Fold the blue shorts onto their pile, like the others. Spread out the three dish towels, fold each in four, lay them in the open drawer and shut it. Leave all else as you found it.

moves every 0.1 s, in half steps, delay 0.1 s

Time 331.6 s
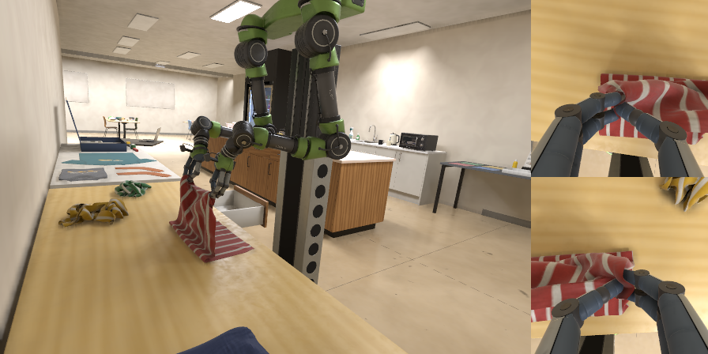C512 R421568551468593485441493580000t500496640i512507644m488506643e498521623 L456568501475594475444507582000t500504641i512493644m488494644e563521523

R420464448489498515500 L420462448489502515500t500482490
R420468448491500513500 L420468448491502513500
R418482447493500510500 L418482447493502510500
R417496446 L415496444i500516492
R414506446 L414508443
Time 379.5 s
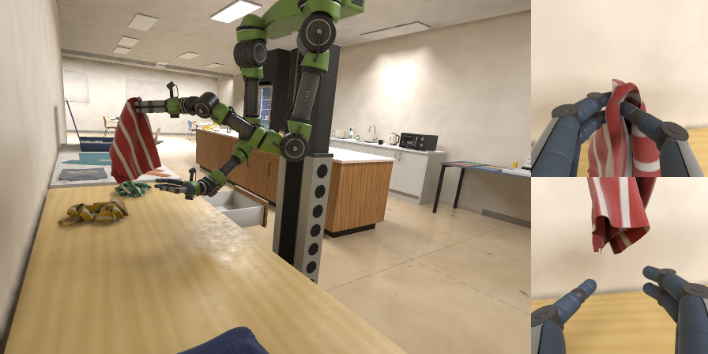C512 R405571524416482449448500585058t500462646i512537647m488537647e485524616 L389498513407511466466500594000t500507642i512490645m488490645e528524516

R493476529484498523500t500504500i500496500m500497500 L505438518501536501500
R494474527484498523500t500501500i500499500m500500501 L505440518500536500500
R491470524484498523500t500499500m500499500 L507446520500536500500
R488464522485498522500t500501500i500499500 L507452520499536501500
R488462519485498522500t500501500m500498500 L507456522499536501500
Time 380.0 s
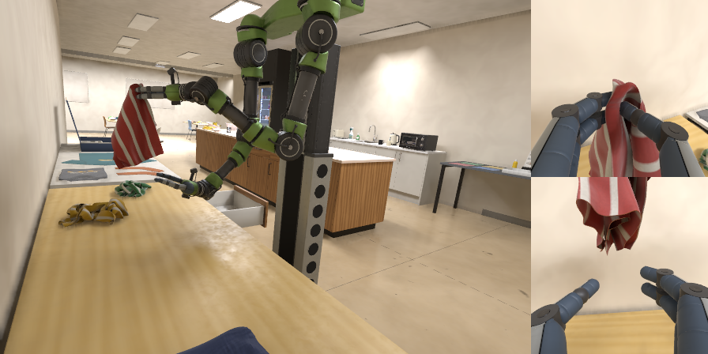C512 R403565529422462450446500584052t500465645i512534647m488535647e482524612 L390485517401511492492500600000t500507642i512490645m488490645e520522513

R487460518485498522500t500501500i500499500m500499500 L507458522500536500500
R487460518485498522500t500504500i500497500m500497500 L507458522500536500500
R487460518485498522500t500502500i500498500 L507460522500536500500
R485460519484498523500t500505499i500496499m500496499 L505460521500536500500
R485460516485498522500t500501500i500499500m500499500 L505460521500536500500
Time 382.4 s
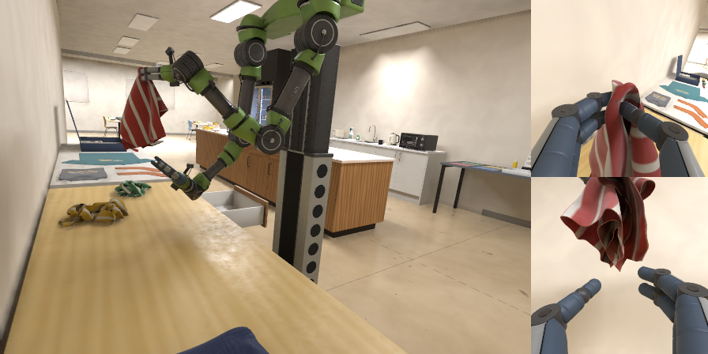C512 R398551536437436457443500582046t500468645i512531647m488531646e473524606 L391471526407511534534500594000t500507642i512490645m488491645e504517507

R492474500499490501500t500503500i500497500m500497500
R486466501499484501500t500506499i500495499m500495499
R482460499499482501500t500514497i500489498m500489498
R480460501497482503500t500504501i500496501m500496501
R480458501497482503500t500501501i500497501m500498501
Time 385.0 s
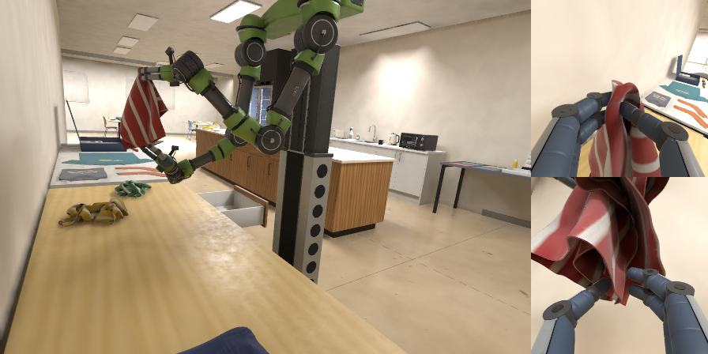C512 R387532530449433446428499569016t500483646i512516647m488516647e469524604 L391471526407511534534500594000t500507642i512490645m488491645e504517507

Rt500504500i500496500m500497500
Rt500504500i500496500m500496500
Rt500502501i500497501m500497501
Rt500504500i500496500m500496500
Rt500504500i500495500m500495500
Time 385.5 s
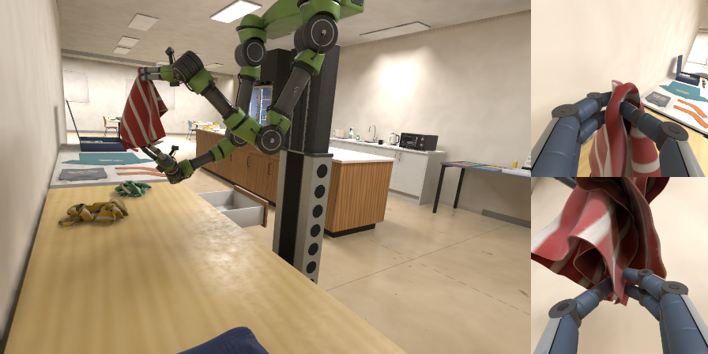C512 R387532530449433446428499569007t500488645i512512647m488512646e469524604 L391471526407511534534500594000t500507642i512490645m488491645e504517507

Rt500504500i500495500m500495500
Rt500504500i500495500m500495500
Rt500504500i500495500m500495500
Rt500506500i500494500m500494500
Rt500501499i500493499m500493499
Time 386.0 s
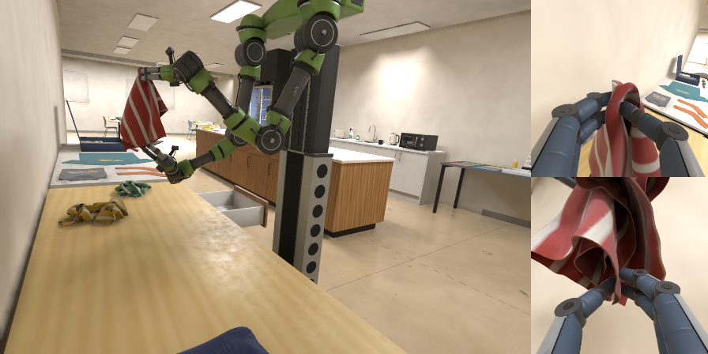C512 R387532530449433446428499569000t500491646i512507648m488508648e469524604 L391471526407511534534500594000t500507642i512490645m488491645e504517507

Rt500509496i500492496m500492496
Rt500521490i500483492m500483492
Rt500530482i500477487m500477487
Rt500532481i500475486m500474486
hold
Rt500526483
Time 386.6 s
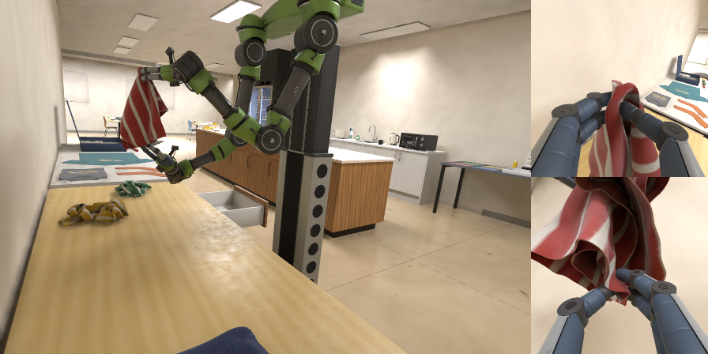C512 R387532530449433446428499569000t500496645i512504647m488503647e469524604 L391471526407511534534500594000t500507642i512490645m488491645e504517507

Rt500526483
hold
hold
hold
hold
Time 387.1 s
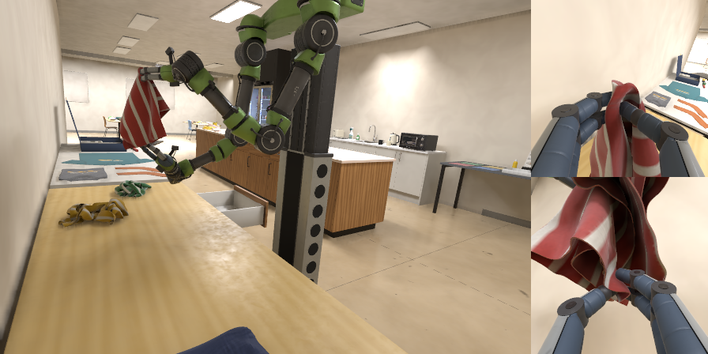C512 R387532530449433446428499569000t500496645i512504647m488503647e469524604 L391471526407511534534500594000t500507642i512490645m488491645e504517507

hold
hold
R507498507503498497500 L502508491500498500500
R513496515510498495500 L502520483499498499500
R522496526518498489500 L501536469498496496500
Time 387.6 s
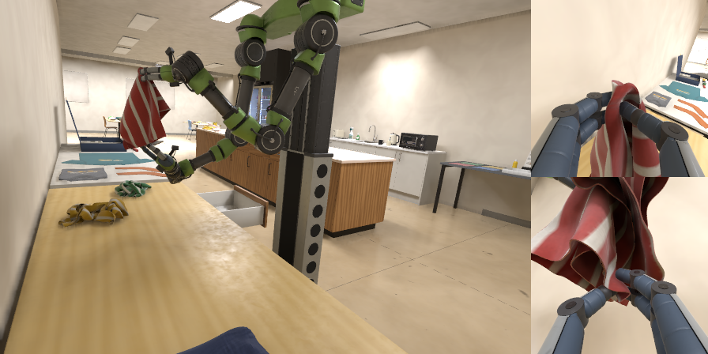C512 R387532530449434445427499569000t500496645i512504647m488503647e469524605 L391472525406511534534500594000t500507642i512490645m488491645e504518507

R530494536525496488500m500478488 L501548460498494496500
R534492542528496485500 L502558453500494494500
R537492545530494485500 L502562450498492493500
R536492544532494483500 L502564448498492493500
R533492541533496484500 L500564446497492494500
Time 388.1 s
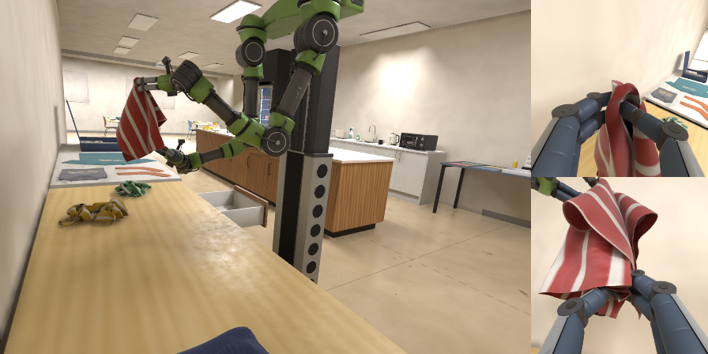C512 R393532537445449434425494566000t500496645i512504647m488503646e483524611 L391482517406514530530500595000t500507642i512490645m488491645e508519506

R525484531534498490500 L502564448498494493500
R515476519535502497500 L503566449497494492500
R505466510538506503500 L506564449497494492500
R497462506540508507500 L506566449497496492500
R494460503540510507500 L508564450498496493500
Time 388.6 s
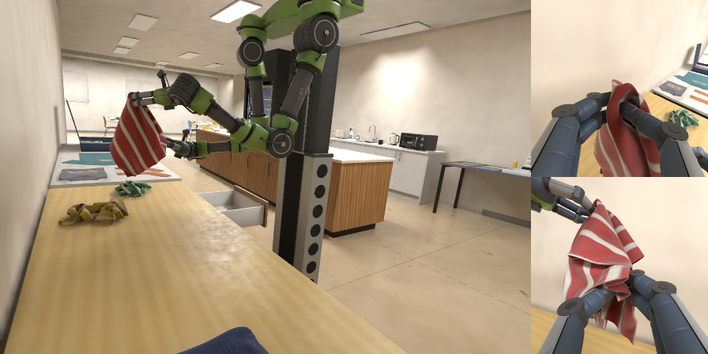C512 R396528542443470424425482563000t500496644i512504647m488503646e496523613 L391495506405519526526500597000t500507642i512489645m488491645e511520505

R493460502541510508500 L506564452498496493500
R494460500541510508500 L506566452498496493500
R494458500541510508500 L506566452497496492500
R494458500541510508500 L508566450497496492500
R494460500541510508500 L506562452497496492500
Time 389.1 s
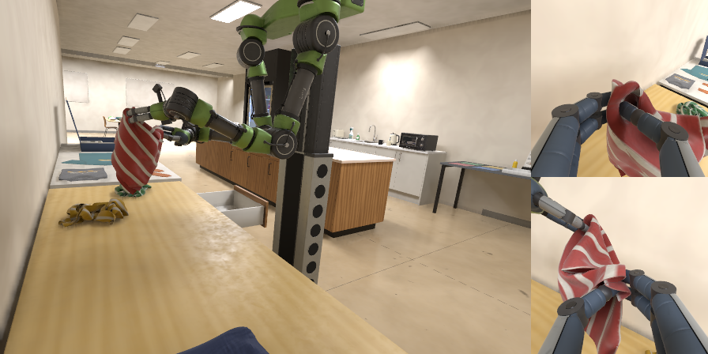C512 R394521542438491422431459559000t500496644i512503647m488503646e501521614 L391510496406525523524500597000t500507642i512489645m488491645e514520503

R490462496542510511500 L505554459498496493500
R485466489542510514500 L506542470498498493500
R481468482540510515500 L505532477
R481470480539510517500 L505526483500500494500
R479472478540510518500 L504524484
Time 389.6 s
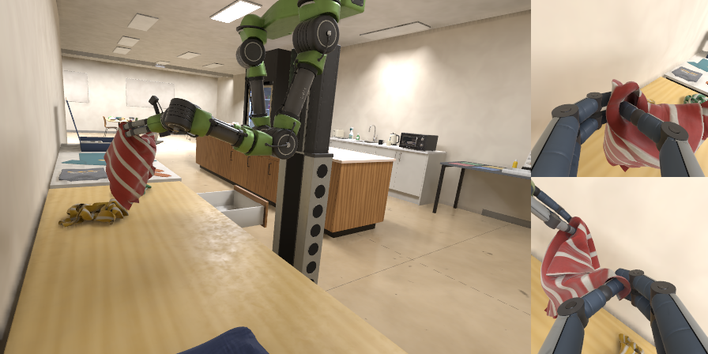C512 R391515540434506425438440551000t500496644i512503647m488503646e498522615 L392518489407529521522500597000t500507642i512489645m488491645e514520502

R479472478540510518500 L504524484498500496500
R479470478540510518500 L504524484498500496500
R479470478540510518500t500525484 L504524484498500496500
R479472478540510518500 L504524484500500494500
R479472478539510517500 L504524484
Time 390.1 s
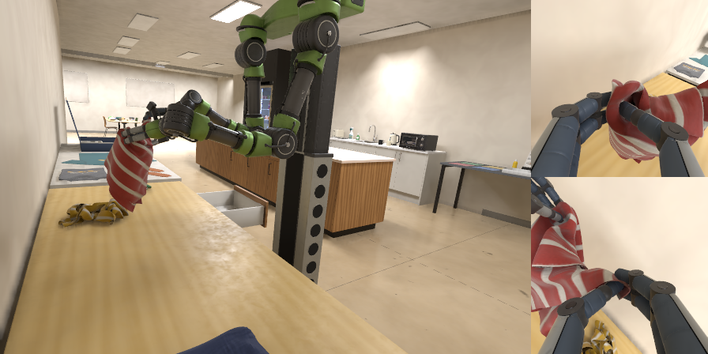C512 R386510535427518434450420533000t500497644i512503647m488503646e487524613 L392524486408532521522500597000t500507642i512489645m488491645e513520501

R482476481536510514500 L504522487498500496500
R487480485527508512500 L504516490
R494486492
hold
R501494501504502501500 L503500500
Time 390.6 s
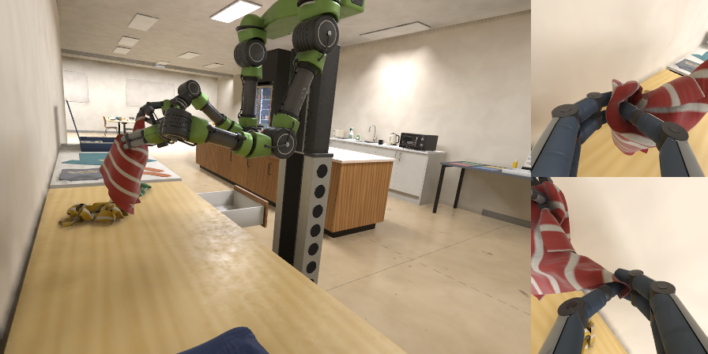C512 R383507532423524441457412521000t500497644i512502647m488503646e480524610 L392527484408534521523500597000t500507642i512489645m488491645e513519500

hold
R503498500
hold
hold
hold
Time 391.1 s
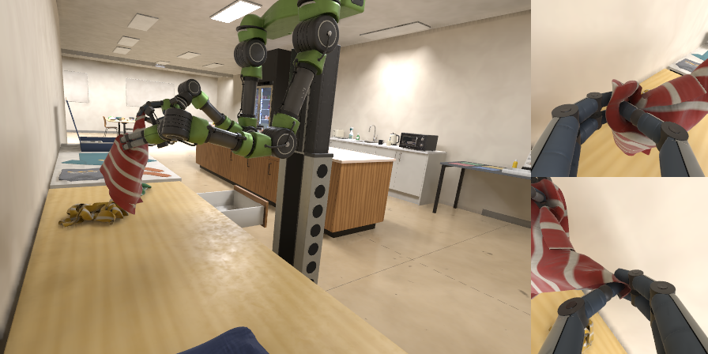C512 R383506532423524442457412520000t500497644i512502647m488503646e479524609 L392528483408534521522500597000t500507642i512489645m488491645e512519500

hold
L503498503
hold
hold
hold
hold
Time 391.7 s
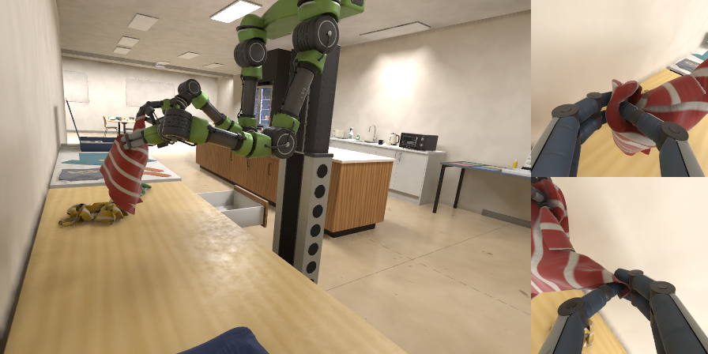C512 R383506532423524442457412520000t500497644i512502647m488503646e479524609 L392528484408534521522500597000t500507642i512489645m488491645e513519500

hold
Lt500482490i500518491
Li500518492m500516493
Lt500485493i500516493m500514494
Lt500495498i500508497m500506498
Lt500508503i500496501m500495501
Lt500512503i500493501m500492501
Lt500513503i500491501m500491501
Lt500507502i500495501m500495501
Lt500502500i500498500
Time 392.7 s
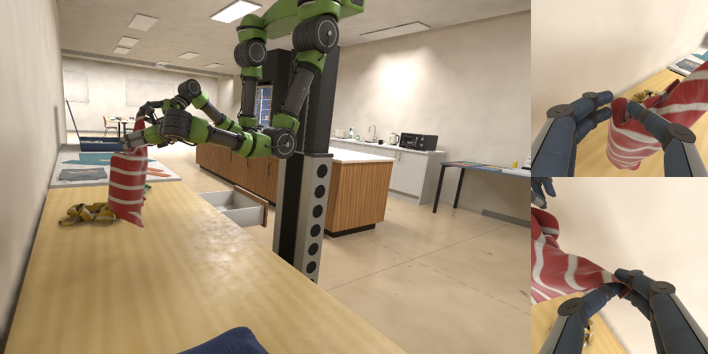C512 R383506532423524442457412520000t500497644i512502647m488503646e479524609 L392527484408534521522500597020t500519645i512482647m488482647e513519500

Lt500501500i500499500m500499500
L508496500t500503500i500496500m500496500
L517494499t500501500i500499500m500499500
L528490496t500506500i500494500m500494500
L538486494t500502500i500498500m500498500
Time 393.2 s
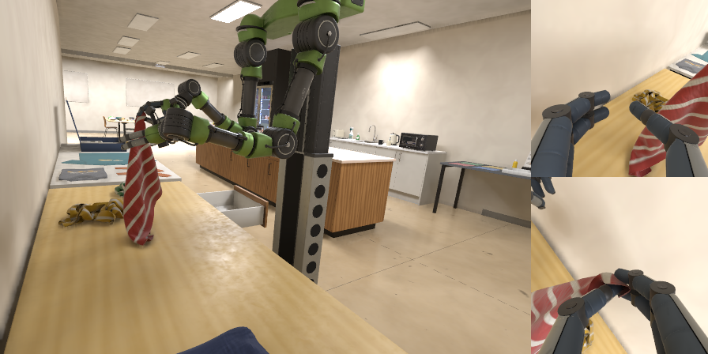C512 R383506532423524442457412520000t500497644i512502647m488503646e479524609 L394527483408534521522500597024t500521645i512480647m488480647e513519500

L543482491t500508500i500492500m500492500
L546482491t500503500i500497500m500497500
L552496491501502501500t500506500i500493500m500493500
L558516493502506504500t500501500i500499500m500499500
L564540496502508507500t500504500i500496500m500496500
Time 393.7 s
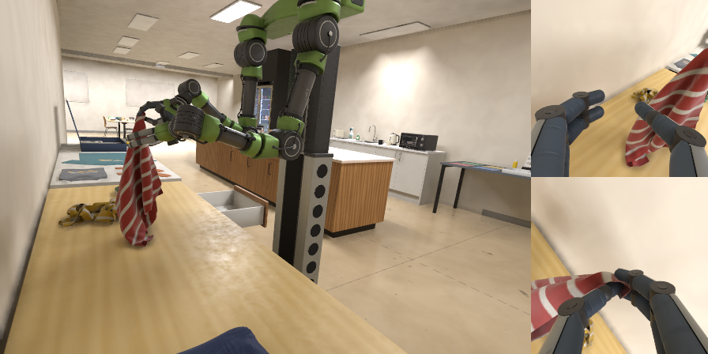C512 R383506532423524442457412520000t500497644i512502647m488503646e479524609 L402525481408534521523500597040t500529646i512472647m488472647e518521502

L566556496502512510500
L569566496503514511500t500502500
L569570496503514511500i500499500m500499500
L564572501503514511500
L556576510503514511500
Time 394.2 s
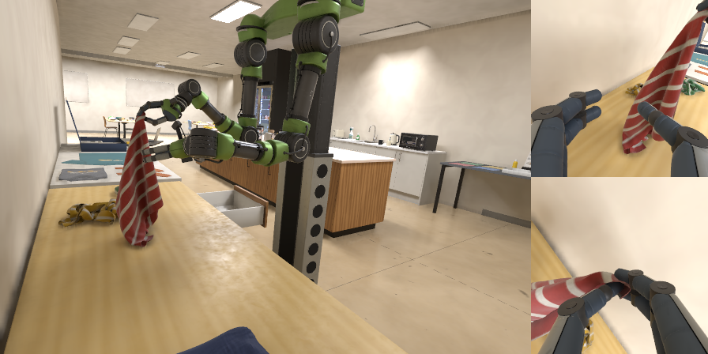C512 R383506532423524442457412520000t500497644i512502647m488503646e479524609 L415536480408527529531500595045t500532646i512470647m488470647e525523504

L542580522505514510500
L532584530503512508500
L526586537503512508500
L523588540503512508500
L522588542503512508500
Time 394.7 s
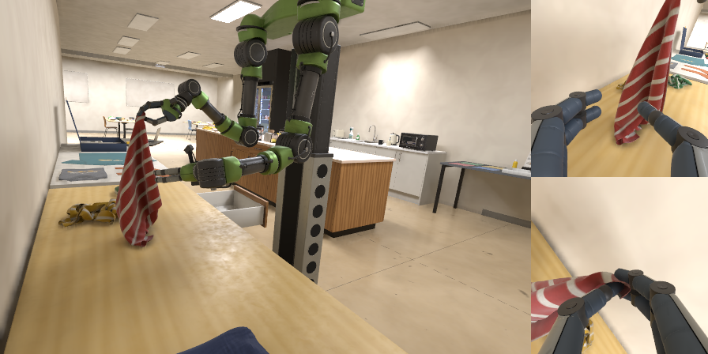C512 R383506532423524442457412520000t500497644i512502647m488503646e479524609 L423554486410519539540500592045t500532646i512470647m488470647e527523506

L520588540503512508500
L519578536503512506500
L515566530502510504500
L511544521
L508524512500504503500
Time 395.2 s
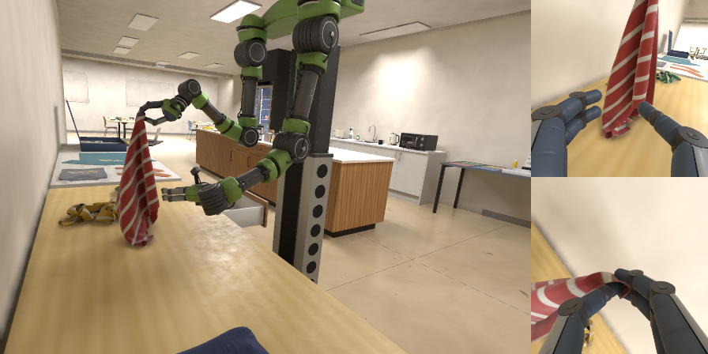C512 R383506532423524442457412520000t500497644i512502647m488503646e479524609 L426568492412514545546500589045t500532646i512470647m488470647e525522504

L505510507
hold
hold
hold
hold
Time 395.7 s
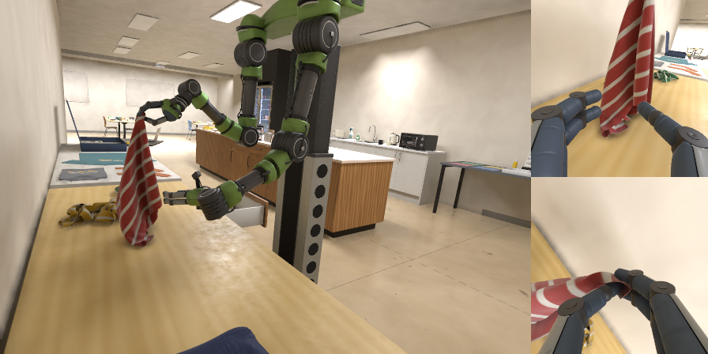C512 R383506532423524442457412520000t500497644i512502647m488503646e479524609 L426570493412513546547500588045t500532646i512470647m488470647e524522503

hold
hold
hold
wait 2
R501498501496494502500 L503500506
R501498501494488503500 L503500508499502499500
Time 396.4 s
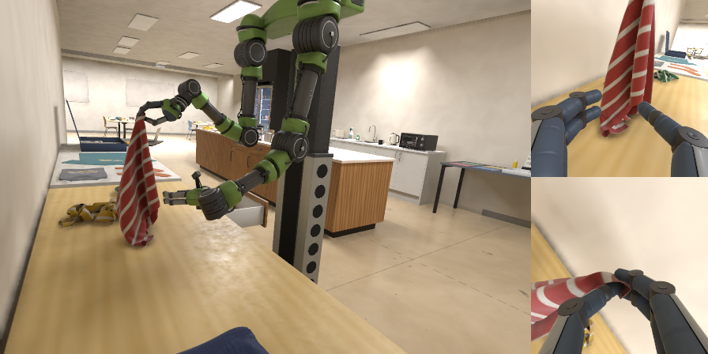C512 R383506532423524442457412520000t500497644i512502647m488503646e479524609 L426570493412514546547500588045t500532646i512470647m488470647e524522503

R500496500490480505500 L502502515499504499500
R501494499487476505500 L504504520499506499500
R501494499485472508500 L504504525499506499500
R501494499483470506500 L504506525500506497500
R500494497483470506500 L504504525500506497500
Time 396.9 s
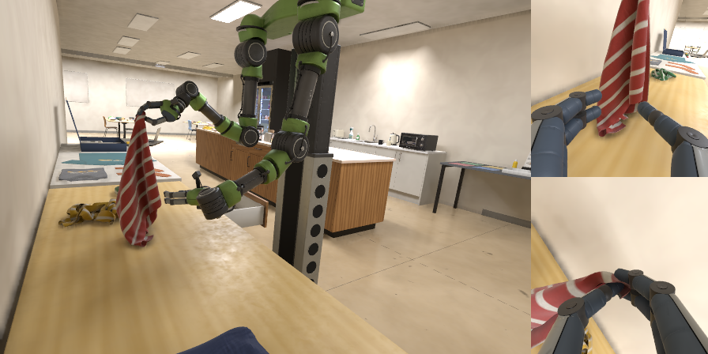C512 R383506531430518431457412520000t500497644i512502647m488503647e479524610 L427571496414515548549501587045t500532646i512470647m488470647e524522503

R500492497483468506500 L504506525499506499500t500499500i500501500m500501500
R501494496483468506500 L504506525499506499500
R501494496482468508500 L504506525499506499500
R501494496482468508500 L504504525499506499500
R500494497482470508500 L504504525499506499500
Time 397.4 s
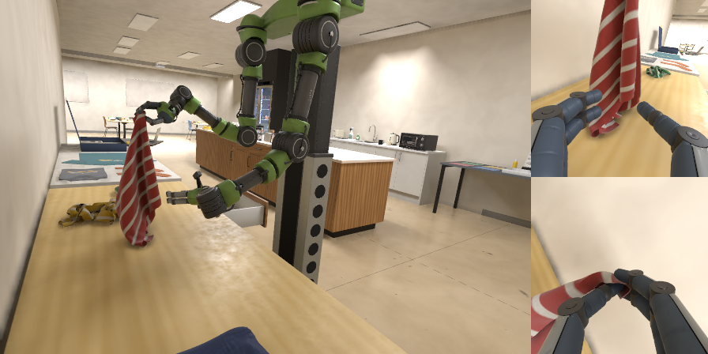C512 R383505530445507416456412521000t500497644i512502646m488503647e478524609 L427572500416516552552500585043t500531646i512470647m488470647e524522505

R500492497485470508500 L503504527499506499500
R500492497485470508500 L503504527499508499500
R501492496483468506500 L504504525
R501492496483468506500 L504504525499508499500t500499500i500501500m500501500
R501494496483468506500 L504506525
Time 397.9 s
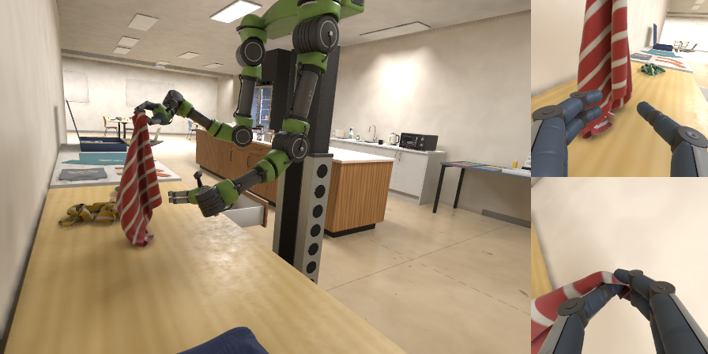C512 R383503529464495407457413522000t500497644i512502646m488503647e472524607 L427573505418518555556501583043t500531646i512470647m488470647e524523506

R501494496482468508500 L504504525499506499500
R501494496483468506500 L504506525500506497500
R500492494483468506500 L504504525500506497500
R500492494483468506500 L504504525499508499500
R500492494483470506500 L504504525499508499500
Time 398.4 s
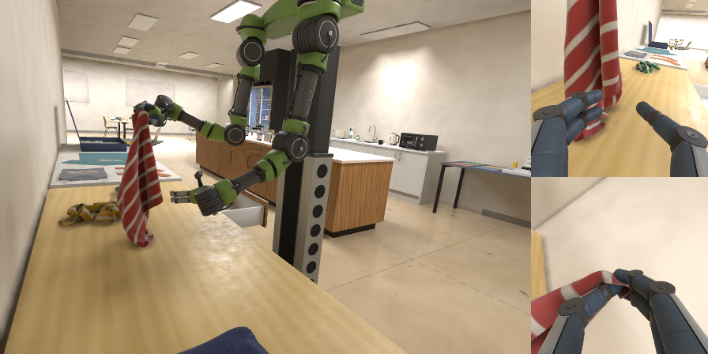C512 R384502528485483403456413522000t500497644i512501646m488503647e464523605 L428575510421519558559500580042t500530646i512471647m488471647e524523507

R500494494482470508500 L504506525
R500494494485470508500 L505506524499506499500t500499500i500501500m500501500
R500494494486474506500 L505504521499506499500
R501494496489478506500 L504502517
R503496497 L503500511
